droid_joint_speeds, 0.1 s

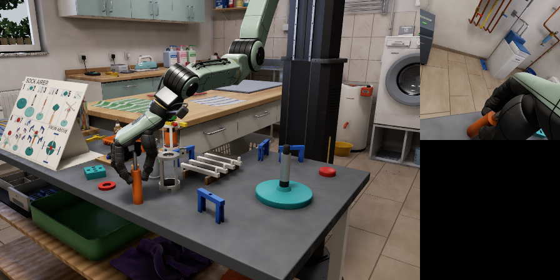R joints -28 26 62 -28 -63 52, 693 240 76, 0 0 -100, 96 -29 0, 17, tips 19 37 149, 31 73 150, 8 72 149, -14 49 72. Torso joints 787. Base. Camera 906 1022 402, -46 -84 -28, -88 48 0

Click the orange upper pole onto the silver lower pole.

[0.00, -0.02, 0.19, 0.04, -0.14, -0.09, 0.99, 0.000, 0.000, 0.000, 0.000, 0.000, 0.000, 0.000, 0.000, 0.000, 0.000, 0.008, -0.020, 0.000, 0.000, 0.000, 0.00]
